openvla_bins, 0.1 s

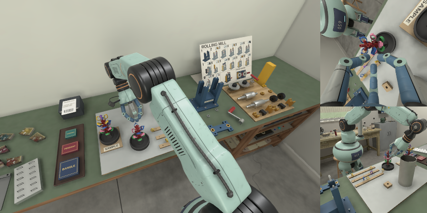R -119 58 747, 33 91 25, -32 -14 94, 21, tips 0 -18 147, 16 9 147, -16 9 147. Base. Camera 736, 0 -69 -73

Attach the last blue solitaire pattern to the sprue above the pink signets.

139 125 131 131 107 133 37 128 128 128 128 128 128 128 128 128 128 128 128
